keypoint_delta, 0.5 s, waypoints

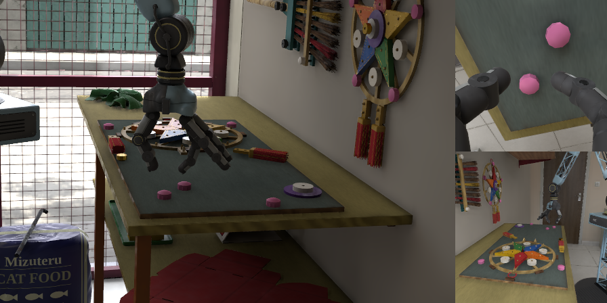R -105 437 1592, 0 100 1, 100 0 -8, 43, tips 0 -35 176, 30 125 157, 0 32 178, -30 125 157. Base. Camera 517, 1 25 97, 100 -5 0

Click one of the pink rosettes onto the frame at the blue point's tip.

R498516463503500498494500497t500500500i500499500m500500500r500500500 B500500500
